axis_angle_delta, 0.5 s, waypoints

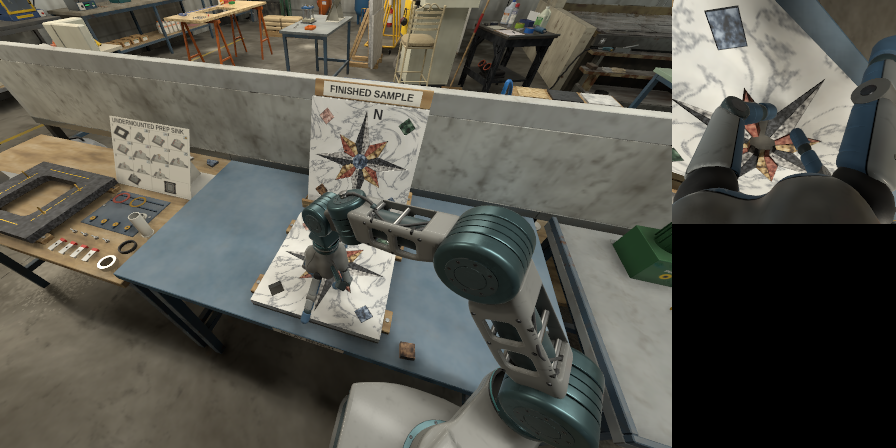R 361 324 66, 0 1 -100, 11 99 1, 33, tips 0 -26 157, 123 0 139, 0 26 157, -123 0 139. Base. Camera 16 188 693, 65 21 -73, 30 -95 0

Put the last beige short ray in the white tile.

position: 12.1 -14.2 0.7; rotation: -0.09 -0.34 0.94 2.8; gripper: 3.8; thumb: 0.0 -0.3 0.0; index: 0.1 0.0 -0.1; middle: 0.0 0.3 0.0; ring: 0.0 0.0 0.0
base: 0.0 0.0 0.0
